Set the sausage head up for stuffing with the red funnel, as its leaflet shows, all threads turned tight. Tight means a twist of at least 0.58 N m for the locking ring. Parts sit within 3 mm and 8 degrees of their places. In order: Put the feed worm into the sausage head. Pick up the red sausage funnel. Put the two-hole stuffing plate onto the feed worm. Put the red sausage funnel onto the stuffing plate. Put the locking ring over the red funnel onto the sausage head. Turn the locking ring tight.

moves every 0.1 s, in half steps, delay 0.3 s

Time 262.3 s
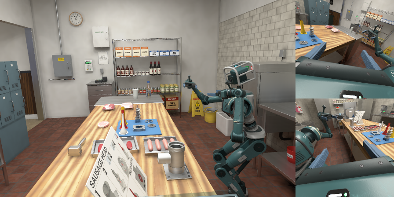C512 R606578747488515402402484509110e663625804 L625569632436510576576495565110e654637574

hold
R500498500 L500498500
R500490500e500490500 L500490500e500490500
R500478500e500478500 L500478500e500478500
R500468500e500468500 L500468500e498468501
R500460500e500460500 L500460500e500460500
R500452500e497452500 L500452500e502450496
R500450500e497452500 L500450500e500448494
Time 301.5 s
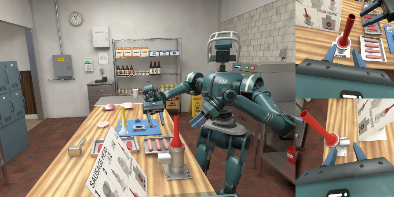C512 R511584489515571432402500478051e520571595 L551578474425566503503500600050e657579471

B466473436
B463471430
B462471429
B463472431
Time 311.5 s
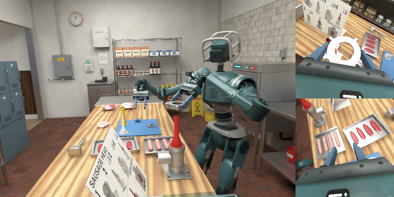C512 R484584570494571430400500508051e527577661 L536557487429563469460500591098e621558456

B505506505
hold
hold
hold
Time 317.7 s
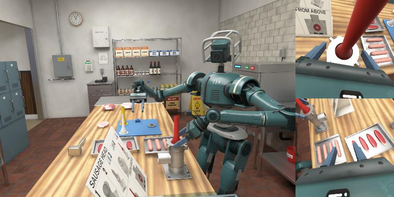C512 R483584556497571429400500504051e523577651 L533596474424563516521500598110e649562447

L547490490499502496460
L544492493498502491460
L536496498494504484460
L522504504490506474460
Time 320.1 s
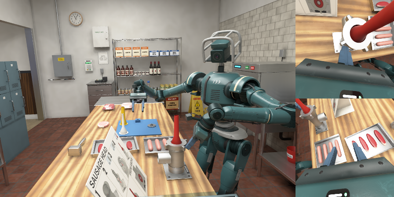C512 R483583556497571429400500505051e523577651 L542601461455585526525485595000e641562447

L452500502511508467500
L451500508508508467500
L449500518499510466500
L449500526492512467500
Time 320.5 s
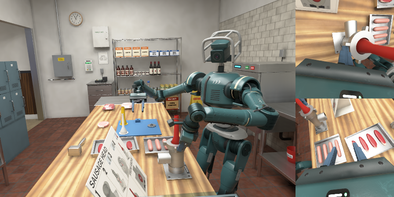C512 R483584556497571430400500505051e523577651 L532601459479590538525468591000e616562451

L455498537482510473500
L464498544473508478500
L477500547467506486500
L487500549464504495500
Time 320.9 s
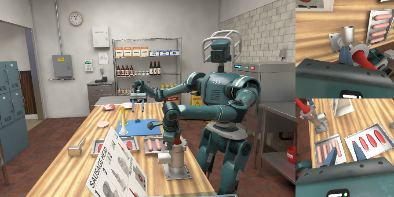C512 R483584556497571430400500505051e523577651 L521601464505594535524465591000e591557464

L498502544460502500500
L504502539461500504500
L507502539465500509500
L510500539465500512500
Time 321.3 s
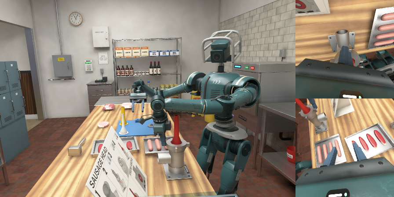C512 R483583556497571429400500504051e523577651 L518601474512599508526489596000e586554468

L517500538466500516500
L523500538469502519500
L533502535476504524500
L543502528481506527500
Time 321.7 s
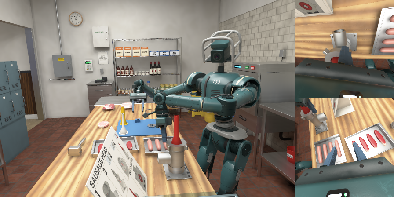C512 R483584556497571429400500504051e523577651 L521601482503598481525518595000e589553465

L554502519491510529500
L558502508504512531500
L557502495514512531500
L550504488521512527500
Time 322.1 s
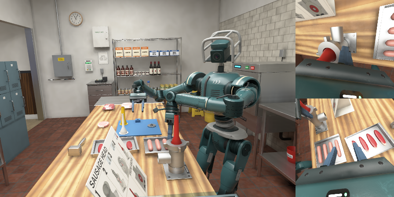C512 R483584556497571429400500504051e523577651 L530601489482593467524536590000e597554459

L545504482525510523500
L544504477530510522500
L540504470531508521500
L535502461531506518500
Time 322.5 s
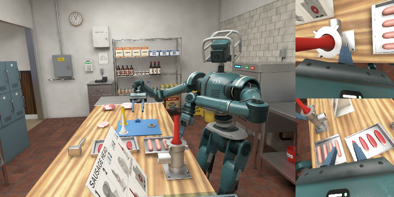C512 R483584556497571429400500504051e523577651 L540601488461590480524531592000e614556451

L525502446532504515500
L513502433532502512500
L497502423530500503500
L481500424526498493500
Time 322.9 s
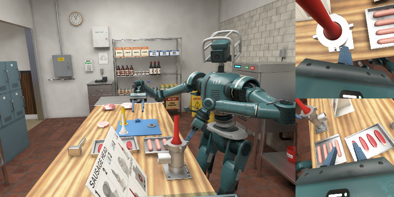C512 R483583556497571429400500504051e523577651 L548602479446584505526511596000e646556446

L465500432521500482500
L455500446519502473500e418506494
L451500463518502469500e401502499
L450500480515504468500e392502507
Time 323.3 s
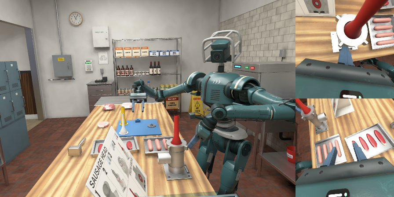C512 R483583556497571429400500504051e523577651 L545602464450584522526490596000e647556447

L451500495514506467500e386496515
L450500504511508467500e382494526
L450498509507510465500
L449500515502510466500
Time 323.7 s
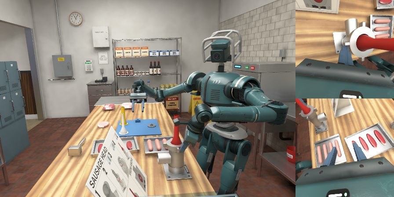C512 R483584556497571430400500505051e523577651 L535602459472589535525471592000e624556448

L449500526494510468500
L452500536483512472500
L462500544473510478500
L474500549466506485500
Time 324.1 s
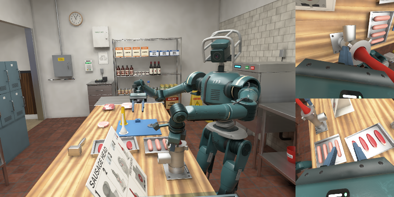C512 R483584556497571430400500505051e523577651 L524602462499592539524463590000e598554459

L487500549462504493500
L496500544462502499500
L503502540461500504500
L507502539463500509500
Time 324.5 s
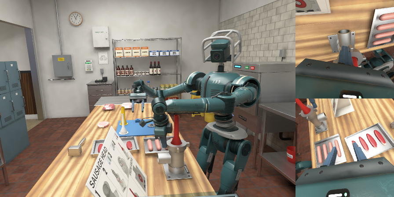C512 R483584556497571430400500504051e523577651 L518602472512598516525481595000e586550468

L511502540465500512500
L513500536469500514500
L508500522482502510500
hold
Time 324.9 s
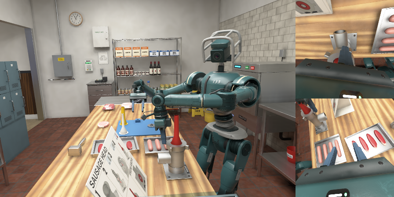C512 R483584556497571429400500504051e523577651 L520602480507599488525510596000e588546466

hold
L514502517489500509500
L531500529477504520500
L545502530480508528500
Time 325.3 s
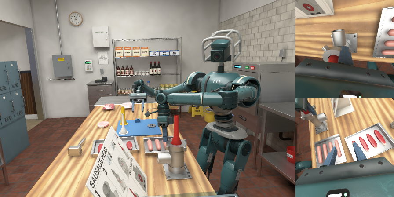C512 R483584556497571429400500504051e523577651 L521602483502598480526519595000e589546465

L552500521488508532500
L559502507501510531500
L557502495512512529500
L553504488521512527500
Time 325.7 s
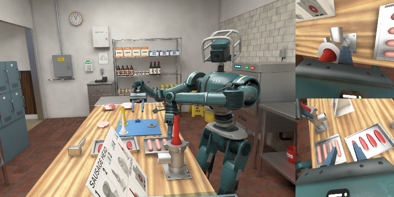C512 R483584556497571429400500504051e523577651 L529602489482593467524536590000e597545459

L548504482527510524500
L544504477530508522500
L540504470530508519500
L537504460531506518500
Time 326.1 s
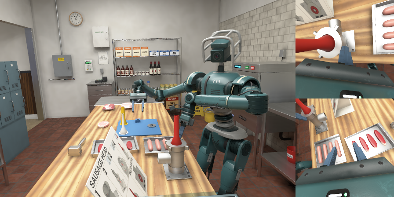C512 R483584556497571429400500504051e523577651 L541602487459590482524530592000e620548449

L529504448533504516500
L513502436532502512500
L496502426530500503500
L481502424526500493500
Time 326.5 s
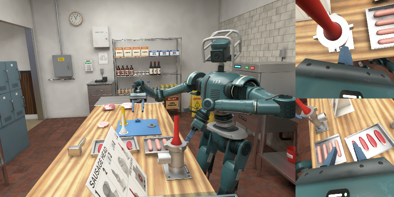C512 R483583556497571429400500504051e523577651 L548602479446584505526511596000e646551446

L471502427522500483500
L460500445520500474500e424492492
L451500463518502469500
L449498478514504467500
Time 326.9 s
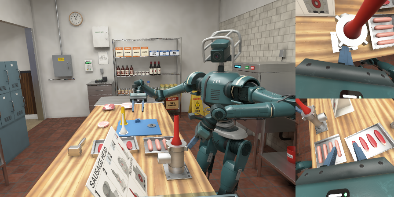C512 R483583556497571429400500504051e523577651 L545603464449583522526491596000e647552446

L451498492514506467500
L450498501511508467500
L450500509508510467500
L449500518502510466500
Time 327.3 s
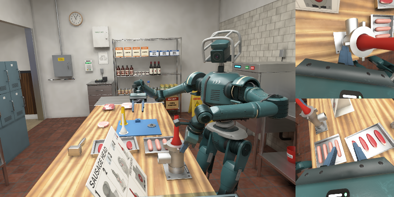C512 R483583556497571430400500505051e523577651 L535603458472589535525472593000e625550447

L449500526494512466500
L454500535485510471500
L460500546475508477500
L474502546466506485500
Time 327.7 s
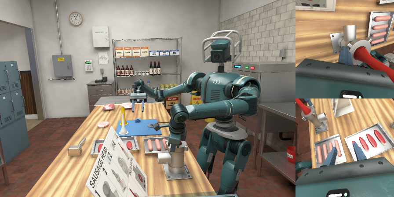C512 R483583556497571430400500505051e523577651 L524603462499592538524463590000e598549459

L485502547462504493500
L496502544462502499500
L503502540463502503500
L507502539463500509500
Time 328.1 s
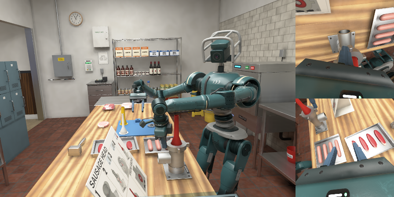C512 R483584556497571430400500504051e523577651 L518603470512597520525477594000e587546467

L510500539465500512500
L516500539468502515500
L522500537469502519500
L533500535473504524500e524470487
